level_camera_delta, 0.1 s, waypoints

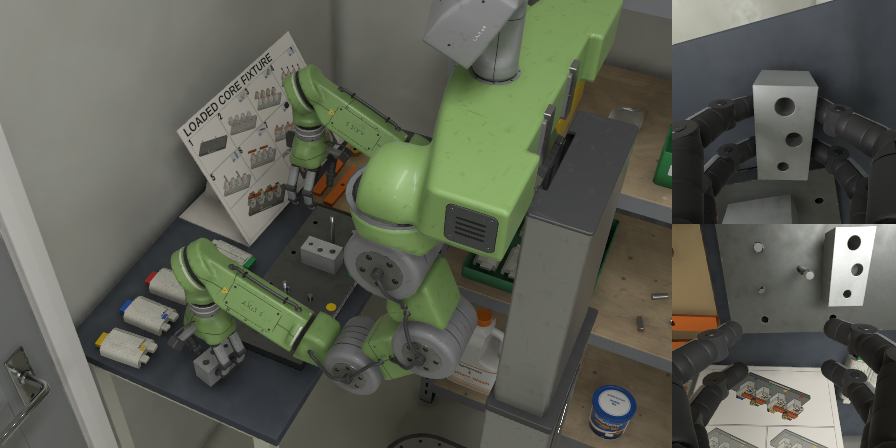R -69 1214 1333, 1 100 -1, -45 -1 -89, 60, tips 18 -38 146, 18 38 147, -18 39 147, -18 -38 147. L -246 1313 982, 0 100 0, -75 0 67, 33, tips 19 25 146, 18 -25 146, -18 -25 146, -18 25 146. Base. Camera 1355, -1 70 71, 100 2 0

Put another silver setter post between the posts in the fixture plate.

R500499504501500500501t500500500i500500500m500501500r500500500 L500481511500500501486t500475490i500535484m500535484r500465484 B501501500
